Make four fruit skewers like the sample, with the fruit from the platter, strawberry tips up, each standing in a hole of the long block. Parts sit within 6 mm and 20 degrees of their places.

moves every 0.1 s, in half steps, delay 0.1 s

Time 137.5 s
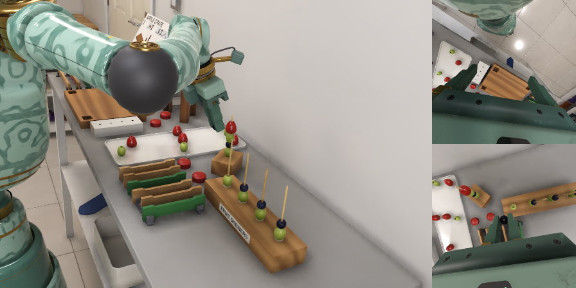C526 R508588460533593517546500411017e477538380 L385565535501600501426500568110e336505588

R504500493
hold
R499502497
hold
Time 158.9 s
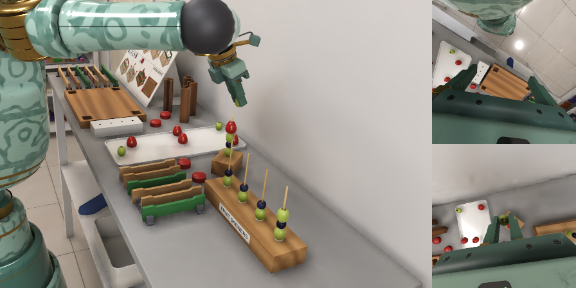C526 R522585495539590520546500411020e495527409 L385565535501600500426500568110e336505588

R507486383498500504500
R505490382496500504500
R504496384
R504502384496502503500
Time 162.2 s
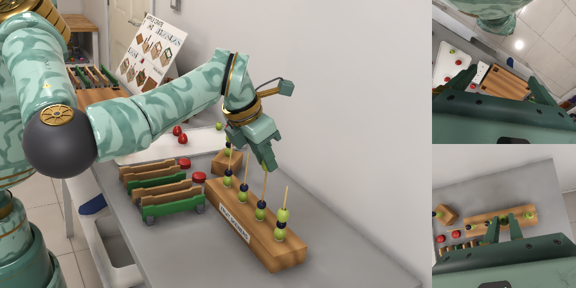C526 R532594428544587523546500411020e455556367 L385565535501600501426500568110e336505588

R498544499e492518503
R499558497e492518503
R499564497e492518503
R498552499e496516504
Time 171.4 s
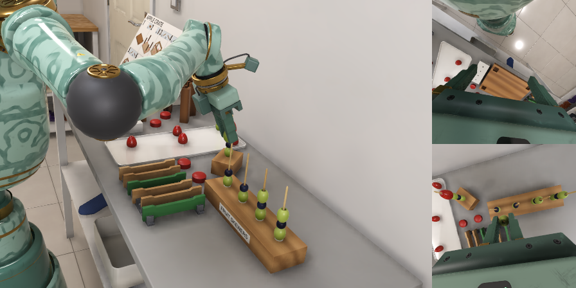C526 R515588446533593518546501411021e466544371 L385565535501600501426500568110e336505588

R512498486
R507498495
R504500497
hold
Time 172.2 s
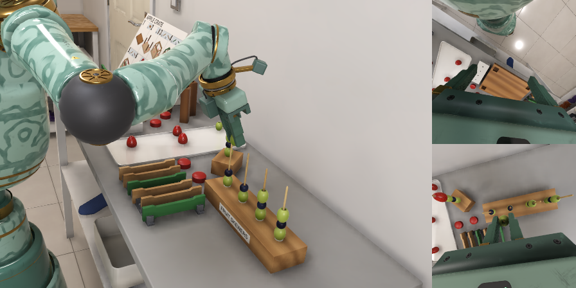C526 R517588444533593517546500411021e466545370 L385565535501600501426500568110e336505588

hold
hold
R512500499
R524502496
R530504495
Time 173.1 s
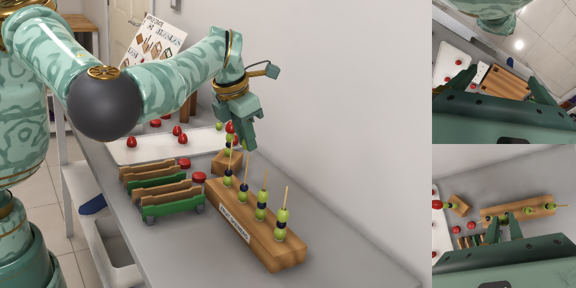C526 R524590443533593517546500411021e468544372 L385565535501600501426500568110e336505588

R501514498
R498518499
R498522499e496508498
R500532500e499512502
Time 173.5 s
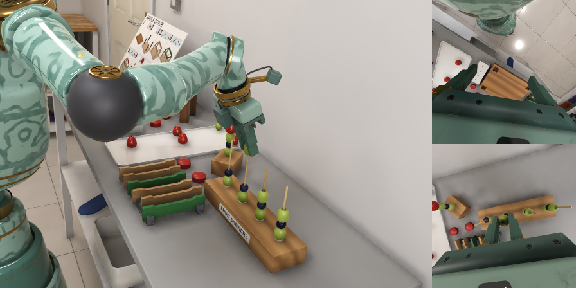C526 R524594443533593517546500411021e467544372 L385565535501600501426500568110e336505588

R500544500
R500558500
R498564499
R498552499
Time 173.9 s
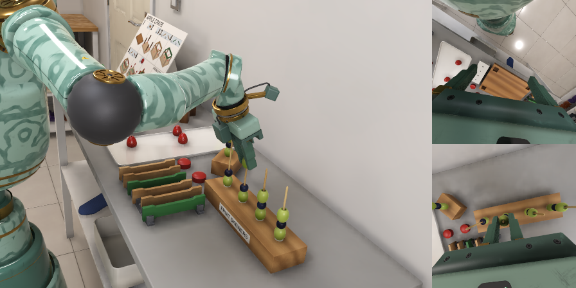C526 R524606443533593517546500411021e468545372 L385565535501600501426500568110e336505588

R497534501
hold
R500504500
hold
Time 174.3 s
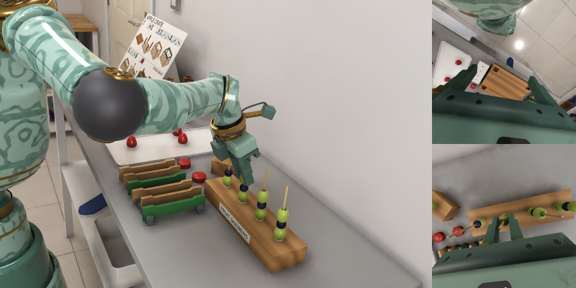C526 R524610443533593517546500411021e469544373 L385565535501600501426500568110e336505588

hold
R498498499500500500513
hold
hold
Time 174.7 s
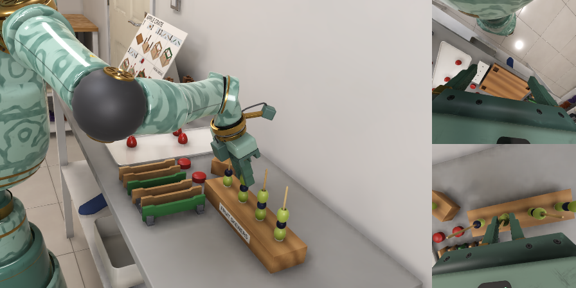C526 R524610443533593517546500411034e469545373 L385565535501600501426500568110e336505588

hold
R498498499
R493486496
R482470496
R464446505
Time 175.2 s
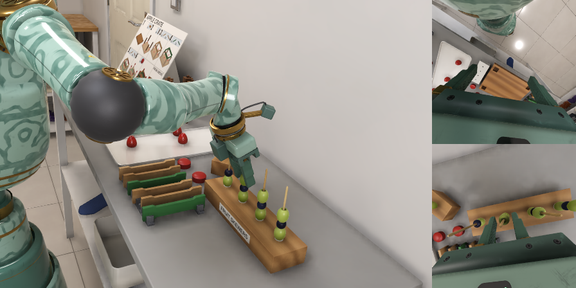C526 R523608442533593517546500411034e467545371 L385565535500600501426500568110e336505588

R454426520501500498500
R456422547
R465430574501500498500
R475444595501500498500
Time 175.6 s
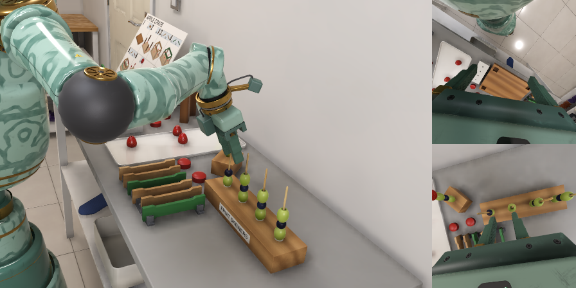C526 R514594449534592518546500411034e470542373 L384565535501600501426500568110e336505588

R482456607502500496500
R489468613504500497500
R494476615504498497500
R498486615e565454606 Le500500500
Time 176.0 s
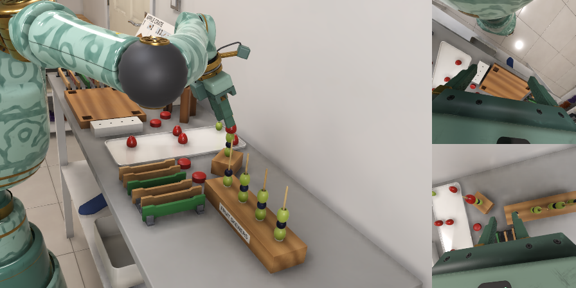C526 R511585474537591519546500411034e487533392 L385565535501600501426500568110e336505588

R500494616504500497500e556454613
R503500615504500496500
R501508614
R504512614502498496500
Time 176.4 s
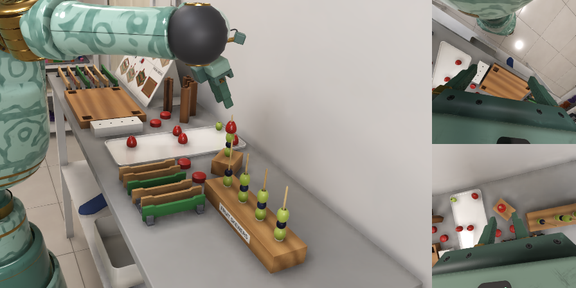C526 R512585495539590520546500411034e497525416 L385565535501600501426500568110e336505588

R506518614504500496500
R506526613504500496500
R506532610
R506540606504498497500e491514607
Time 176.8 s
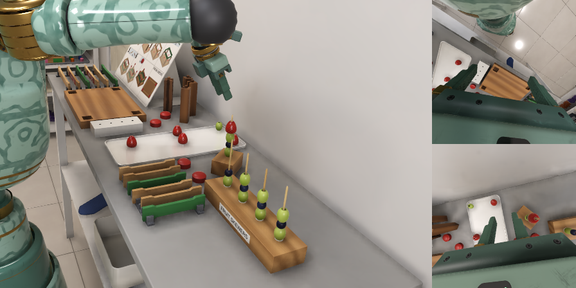C526 R513589519541589520546500411034e499525441 L385565535501600501426500568110e336505588

R506546604504500496500e484520604
R507554597503500495500e479534597
R505562594
R504570587502498496500
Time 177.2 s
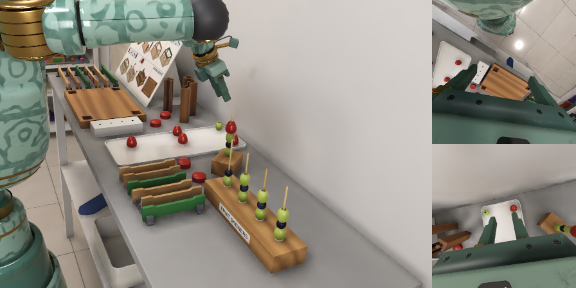C526 R514600541543588521546499411034e494532463 L385565535501600501426500568110e336505588

R503574575
R502566555504500497500
R502550537504500497500
R502530519
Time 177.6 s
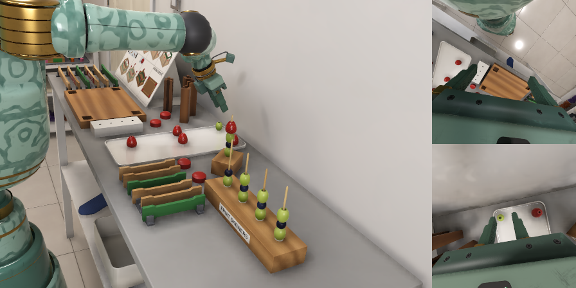C526 R514614556544587522546500411034e487543477 L385565535501600501426500568110e336505588

R504514506
R504506502
hold
hold
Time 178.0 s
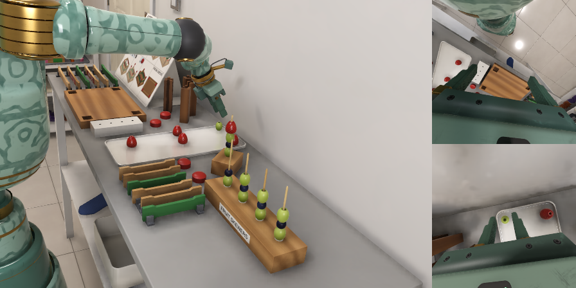C526 R514617558544587523546500411034e485544478 L385565535501600501426500568110e336505588

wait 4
R500500500
R500502500
R497510501
R496520503
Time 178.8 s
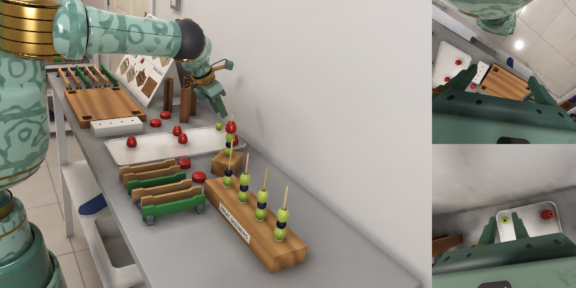C526 R514618558544587523546500411034e485545478 L385565535501600501426500568110e336505588

R496536503
R498546499
R499542497
R498530499
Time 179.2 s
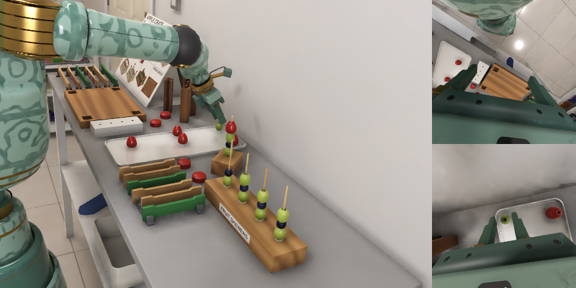C526 R514627558544587523546500411034e483550480 L385565535501600501426500568110e336505588

hold
R498504499
hold
R501500498500500500485
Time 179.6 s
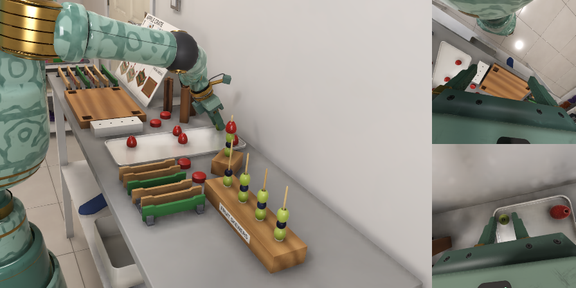C526 R513629559544587523546500411034e482552480 L385565535501600501426500568110e336505588

hold
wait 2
R500498500500500500497
hold
hold
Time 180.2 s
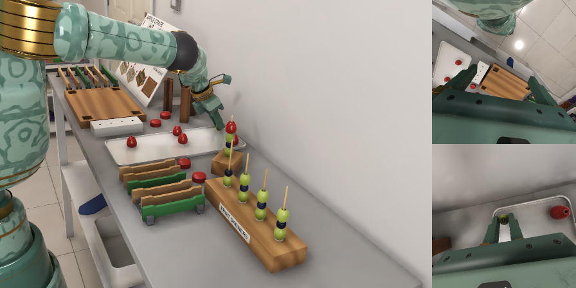C526 R514629559544587523546500411020e482552480 L385565535501600501426500568110e336505588

R498484499
R499464497
R499438479e529454474
R497420461499500502500e540438455
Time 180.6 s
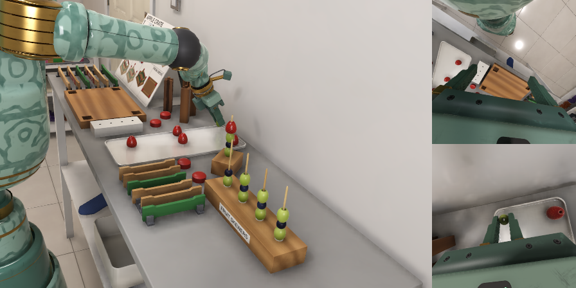C526 R513620556544587523546500411020e485547478 L385565535501600501426500568110e336505588

R497416438498500504500e546434434
R497422420
R496432409496500503500
R496438404496500504500
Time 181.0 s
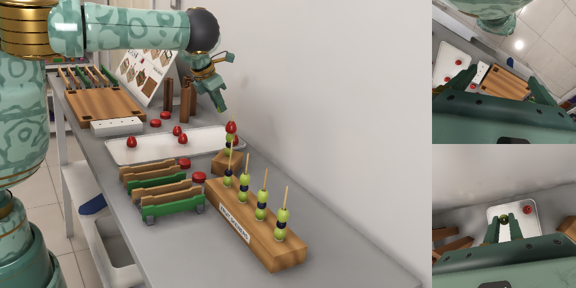C526 R513606542543588523546500411020e495534461 L385565535501600500426500568110e336505588

R496444400497500505500
R495448397497500505500
R494452394496500504500
R495456393496502504500
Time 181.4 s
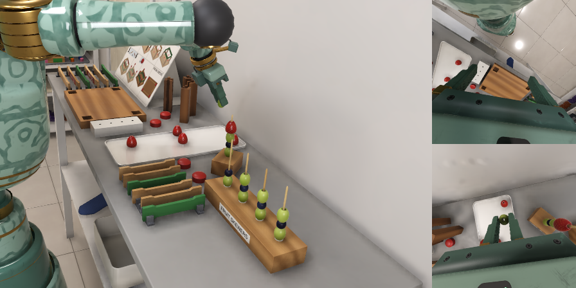C526 R511593518540589521546500411020e499527440 L385565535501600500426500568110e336505588

R494462390496502504500
R495464388496500504500
R495468388496500504500
R495472388496500504500
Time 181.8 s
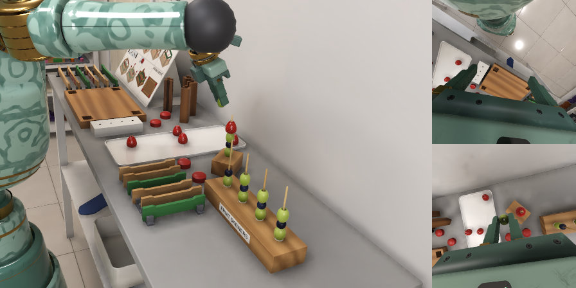C526 R510587498537591520546500411020e497526416 L385565535501600500426500568110e336505588

R494478386496500504500
R495484384496502504500
R495494384496502504500
R496502391
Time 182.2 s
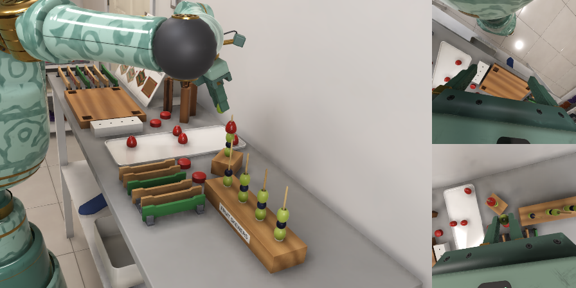C526 R509583474535592518546500411020e487532392 L385565535501600500426500568110e336505588

R497510411
R498514436
R498512463
R498508481499500502500
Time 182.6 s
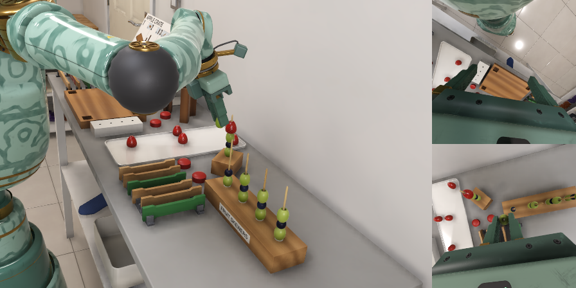C526 R509586460534592518546500411020e477538380 L385565535501600501426500568110e336505588

R499506493
R500504496
hold
R500502500
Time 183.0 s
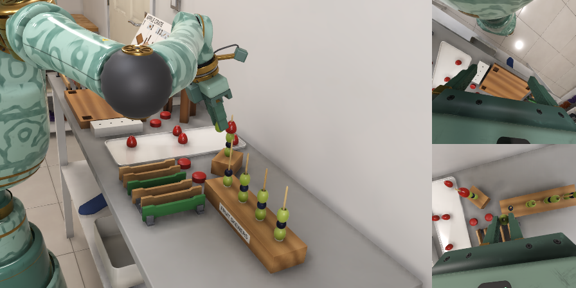C526 R509587459533593518546500411020e476538379 L385565535501600501426500568110e336505588

R500502500
hold
R498500499
R498500499
hold
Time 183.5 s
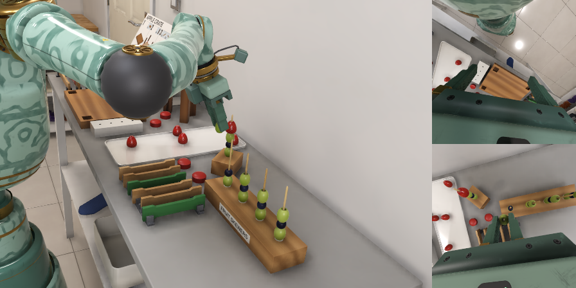C526 R508587459533593518546500411020e476538379 L385565535501600501426500568110e336505588

hold
R513500497504500493500e491514496
R523500494508500484500
R528502494509500482500
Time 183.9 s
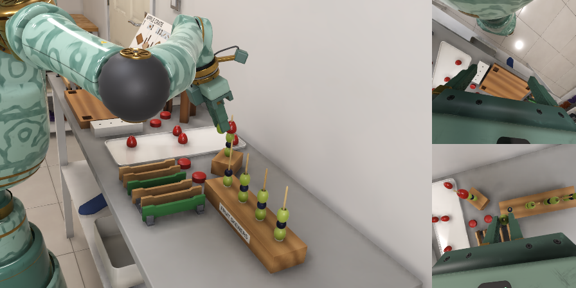C526 R512587459540589521546500411020e475541377 L385565535501600501426500568110e336505588

R527504491507500486500
R522506495504500491500
R513508497
R505512498
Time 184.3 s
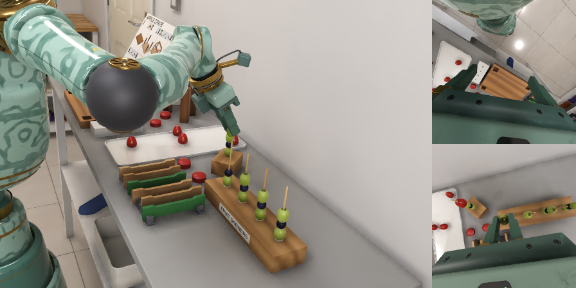C526 R516589458544587523546500411020e472542375 L385565535501600501426500568110e336505588

R501514498
R500518500
R500522500
R498532499
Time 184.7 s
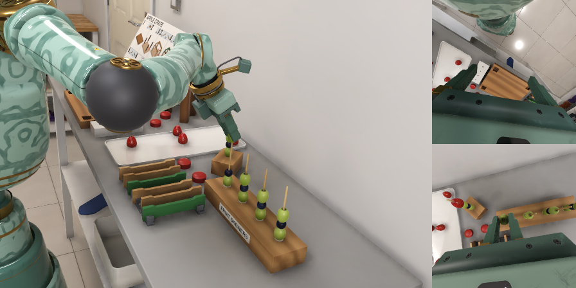C526 R516593458545587523546500411020e472542375 L385565535501600501426500568110e336505588

R498544499
R499558502
R499564502
R497552501
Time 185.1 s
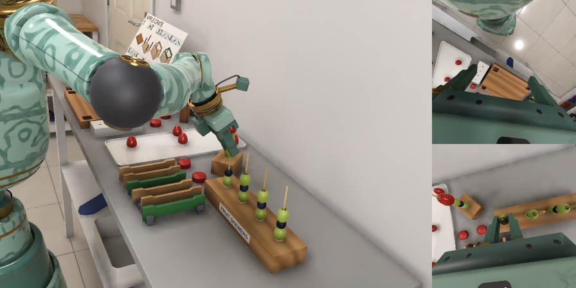C526 R516604458544587523546500411020e474541377 L385565535501600501426500568110e336505588

R498534499
R498516499
hold
hold
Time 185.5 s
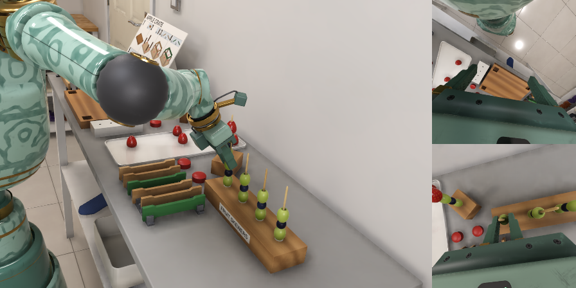C526 R516609458545587523546500411020e475540378 L385565535501600501426500568110e336505588

R498498499500500500513
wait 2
R500500500
R500498500
R500484500
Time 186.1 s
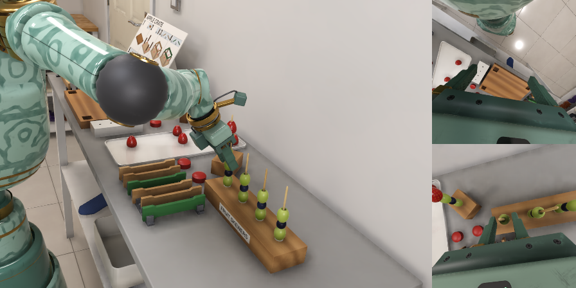C526 R516609458545587523546500411033e475540378 L385565535501600501426500568110e336505588

R500466500
R498440504499500502500
R496416507
R493400514499500502500
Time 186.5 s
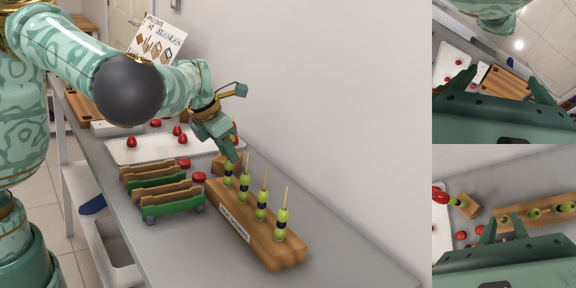C526 R515600458544587523546500411033e474540376 L385565535501600501426500568110e336505588

R489396521498500504500
R484400537
R478410554498500504500
R470432574498500504500
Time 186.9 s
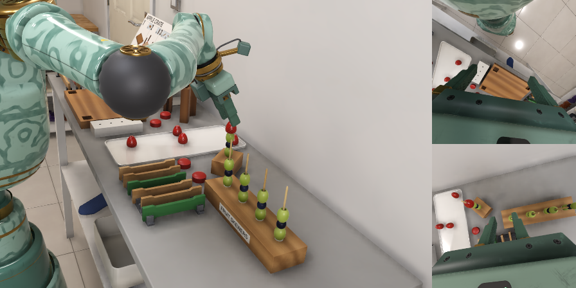C526 R513579464542588522546500411033e480536382 L385565535501600501426500568110e336505588

R463458589498500504500
R459492596498500504500
R458518598497500505500e550460605
R460538594e541468605
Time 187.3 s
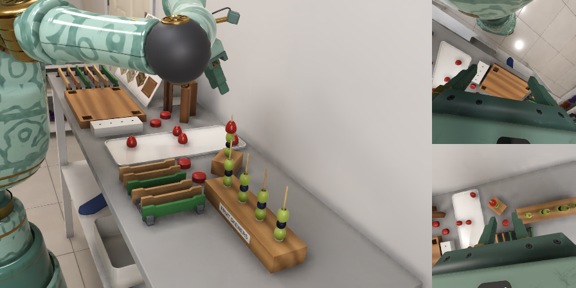C526 R505572482540589520546500411033e493527403 L385565535501600501426500568110e336505588

R462548590500500504508e534480606
R464560585500498504500
R466566581500498504500
R466572577500500504500
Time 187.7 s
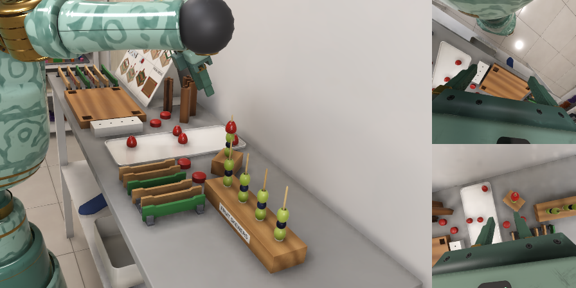C526 R498583501537591519546499411041e498526425 L385565535501600501426500568110e336505588

R468576573500500504500
R470580570500498504500
R470584565
R472586560501500503500
